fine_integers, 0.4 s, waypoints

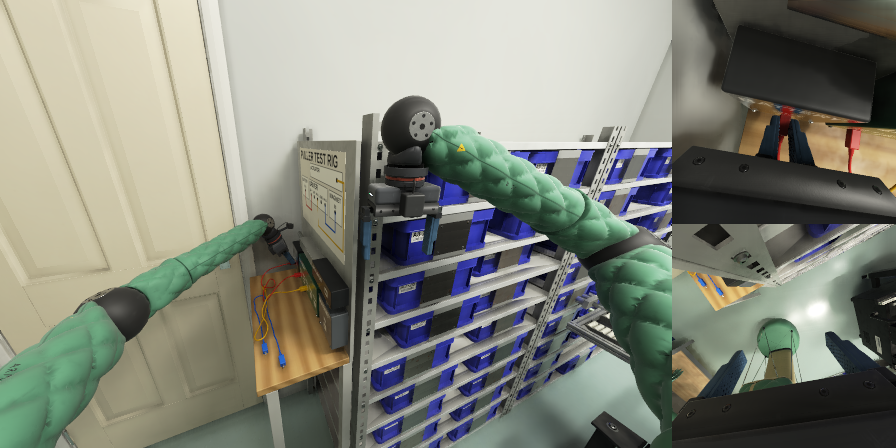R 510 -188 1268, 0 0 -100, 0 -100 0, 110. L 1054 38 964, 10 -47 -87, -98 -21 0, 14. Camera 157 -15 1456, 93 -15 -34, -16 -99 0
50972,-18844,126820,31406,-2,-22,11000,105413,3795,96359,21568,-17356,5540,1381

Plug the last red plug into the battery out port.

51039,-18964,126779,31406,3,-23,11000,105422,3568,96225,21527,-17326,5651,0
